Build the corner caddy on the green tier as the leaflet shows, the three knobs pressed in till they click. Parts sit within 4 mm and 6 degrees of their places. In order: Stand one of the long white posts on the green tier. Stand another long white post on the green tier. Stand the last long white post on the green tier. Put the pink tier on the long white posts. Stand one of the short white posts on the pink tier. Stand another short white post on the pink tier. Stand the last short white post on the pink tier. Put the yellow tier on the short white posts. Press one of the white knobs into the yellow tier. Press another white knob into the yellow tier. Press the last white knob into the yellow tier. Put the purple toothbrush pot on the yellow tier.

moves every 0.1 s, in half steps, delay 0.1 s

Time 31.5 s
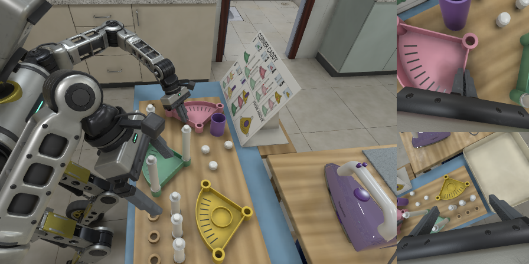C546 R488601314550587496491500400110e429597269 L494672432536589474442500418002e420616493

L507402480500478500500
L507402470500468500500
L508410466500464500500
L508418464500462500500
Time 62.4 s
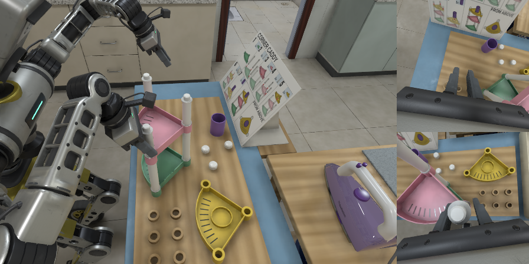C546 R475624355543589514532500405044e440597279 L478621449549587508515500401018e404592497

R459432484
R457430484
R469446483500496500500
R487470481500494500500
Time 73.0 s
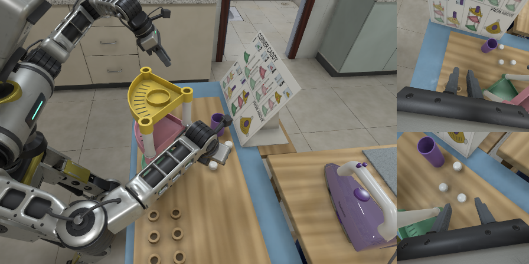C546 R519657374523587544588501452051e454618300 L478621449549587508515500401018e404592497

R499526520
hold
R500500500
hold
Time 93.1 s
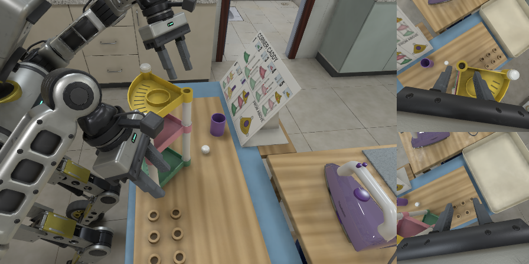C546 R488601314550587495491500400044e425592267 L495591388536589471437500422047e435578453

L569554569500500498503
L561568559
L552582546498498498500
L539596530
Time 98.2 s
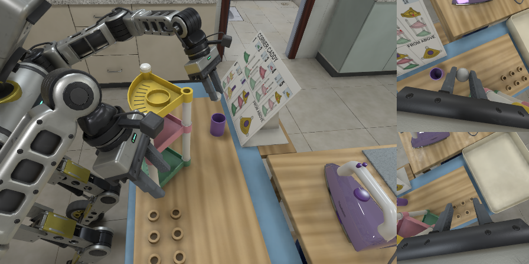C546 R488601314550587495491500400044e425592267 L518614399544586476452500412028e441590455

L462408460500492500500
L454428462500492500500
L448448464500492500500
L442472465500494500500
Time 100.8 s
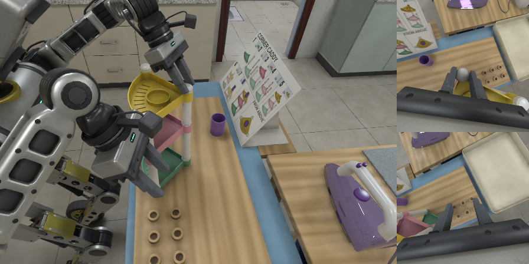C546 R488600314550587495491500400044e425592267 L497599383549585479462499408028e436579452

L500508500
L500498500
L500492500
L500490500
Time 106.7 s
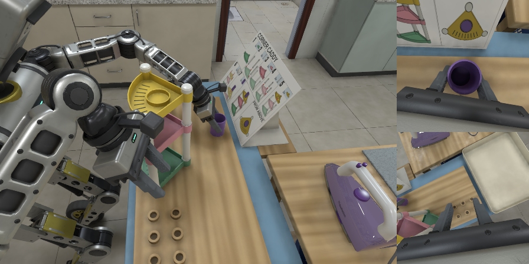C546 R488601314550587495491500400044e425592267 L527670423553585496493500400054e441614469

L496440498e496464502
L490412496
L480404491
L471400485
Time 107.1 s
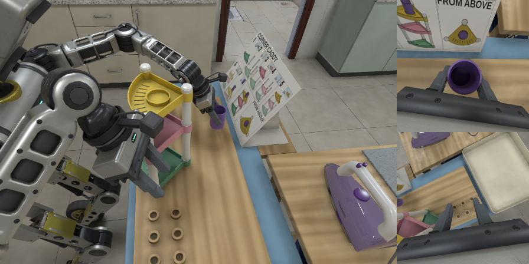C546 R488601314550587495491500400044e425592267 L525657422553585496493500400054e440608469

L465402480
L463402480
L463402478
L461404478
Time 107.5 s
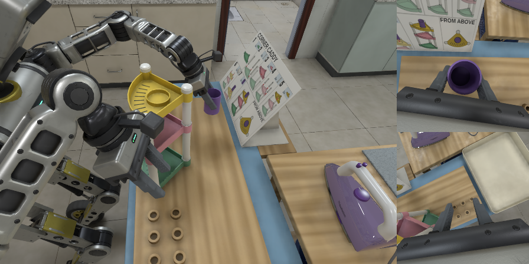C546 R488601314550587495491500400044e425592267 L518636418553584496493500400054e437598470

L459404476500502500500
L459404476e483446485
L461404476500502500500e483448481
L461406474500502500500
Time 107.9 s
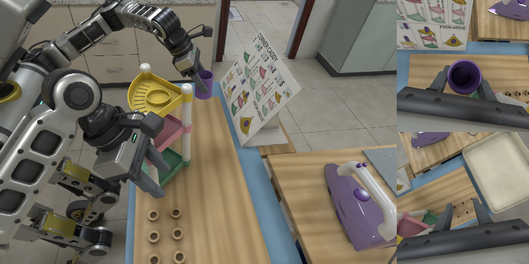C546 R488601314550587495491500400044e425592267 L509615413553584495492500400054e434588468

L459408470500504500500
L457408468500506500500
L456410466500506500500
L456416462500508500500
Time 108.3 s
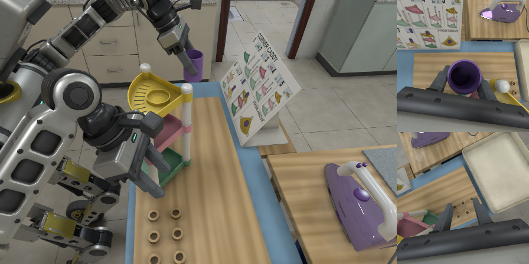C546 R488601314550587495491500400044e425592267 L501595407553584494488500401054e431579464

L456428456500510500500
L460452450500516502500
L463476444500520502500
L459498436500526500500
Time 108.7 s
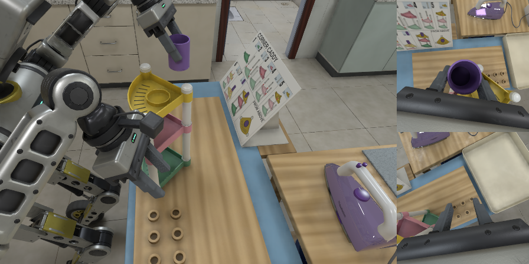C546 R488601314550587495491500400044e425592267 L491582397552585489479500402054e428571457

L451510426500530500500
L453526436500530500500
L462538450500524502500
L477544471498516502500
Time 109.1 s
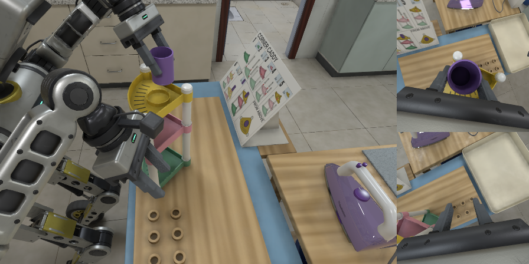C546 R488601314550587495491500400044e425592267 L482586383549585479460500409054e429571454

L487542483498510500500
L494528494
hold
hold
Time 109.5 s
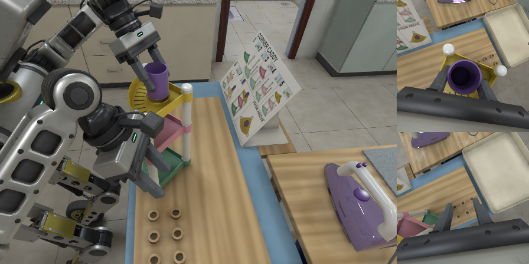C546 R488601314550587495491500400044e425592267 L479593380547585475454500411054e431575456

L500500500
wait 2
L500504502
L500508502
L500514502
L498516500
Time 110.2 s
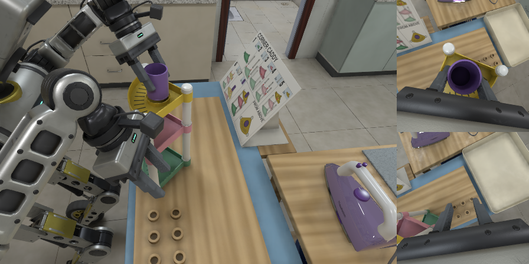C546 R488601314550587495491500400044e425592267 L479594380547585475454499411054e431575457

L500518500
L500518502
L500512502
hold
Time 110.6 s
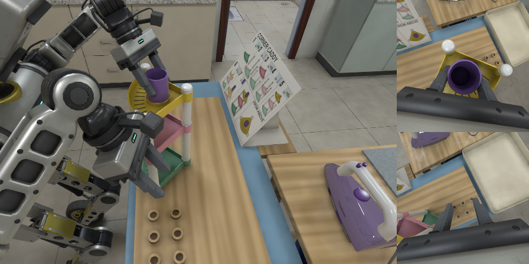C546 R488601314550587495491500400044e425592267 L479598380547585475454499411054e432577458

hold
L500502500500500500518
hold
hold
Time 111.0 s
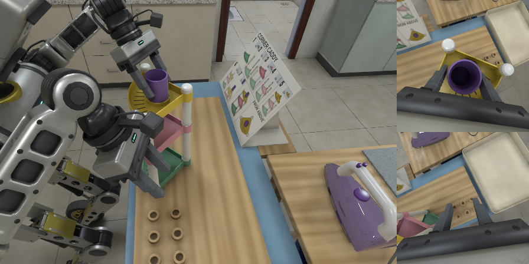C546 R488601314550587495491500400044e425592267 L479598380547585475454500411072e432577458

hold
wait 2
L490472506
L479442511
L471424517e472464497
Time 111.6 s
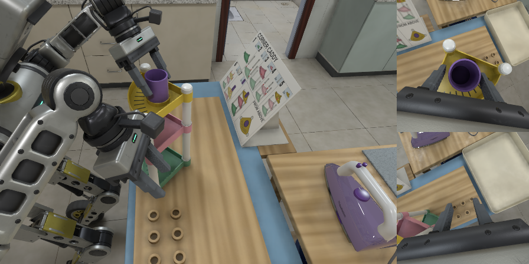C546 R488601314550587495491500400044e425592267 L478594381547585475454500411072e431576458

L469426523
L466440536
L464458550
L459476572
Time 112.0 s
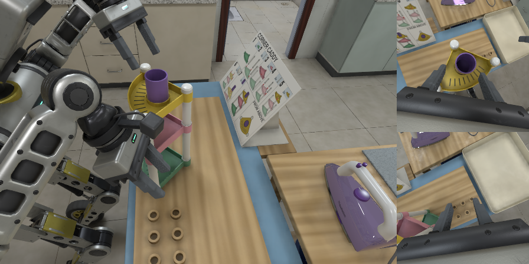C546 R488601314550587495491500400044e425592267 L471580387547585475454500411072e426570459

L452486590
L449492598
L451496596
L460500580
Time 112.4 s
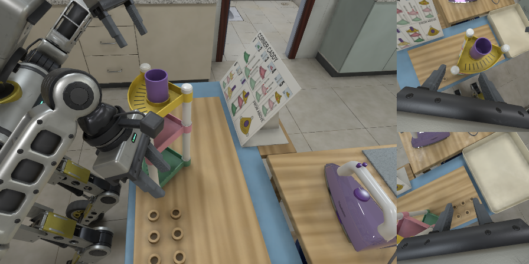C546 R488601314550587495491500400044e425592267 L461577406548584475454499411072e418572474

L469500561
L485500531
L496500510
L500502500
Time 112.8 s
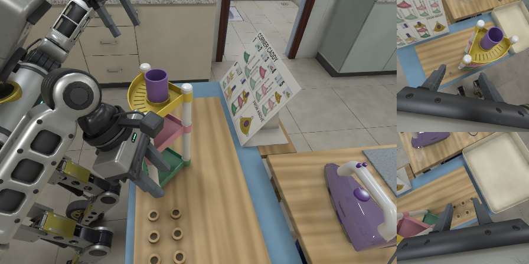C546 R488601314550587495491500400044e425592267 L455577417548584475454500411072e412577483

hold
hold
hold
hold
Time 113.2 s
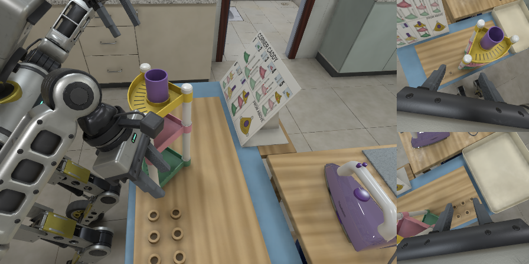C546 R488601314550587495491500400044e425592267 L455577417547585475454500411072e412577483

hold
hold
hold
hold
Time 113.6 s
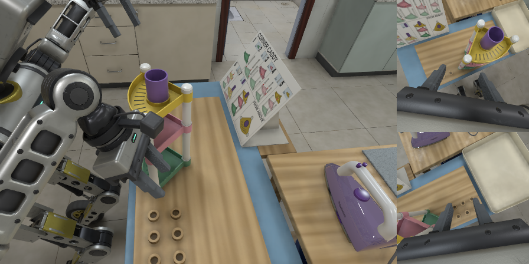C546 R488601314550587495491500400044e425592267 L455577417547585475454500411072e412577483

done
